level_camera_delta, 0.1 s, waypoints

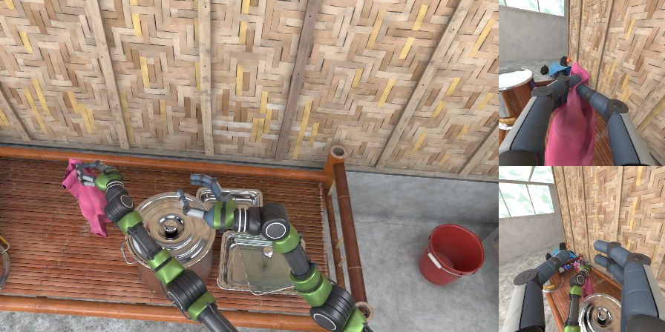R -85 950 631, -78 -4 62, 63 0 78, 35, tips 0 -27 146, 12 26 147, -12 26 146. L -487 1284 922, -86 9 50, 50 0 86, 0, tips 0 -1 144, 12 -10 149, -12 -16 143. Camera 1783, 6 80 60, 100 -7 0

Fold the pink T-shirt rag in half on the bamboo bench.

R500500500499499500501t500499500i500501500m500500500 L527500525500504501500t500475482i500532483m500510496
